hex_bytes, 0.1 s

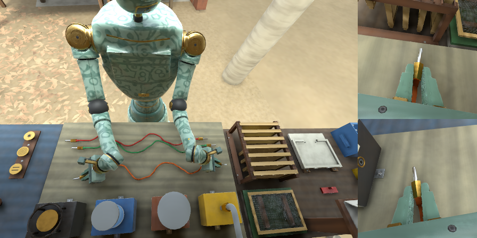R -341 844 168, -70 68 -20, -28 0 96, 13. L 297 844 245, 73 68 0, -2 3 -100, 13. Base. Camera 1690, 10 86 51, 99 -11 0

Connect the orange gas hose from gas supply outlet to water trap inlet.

7D47D078589E80176DFFF8168327D27667F18A7FF8800800800
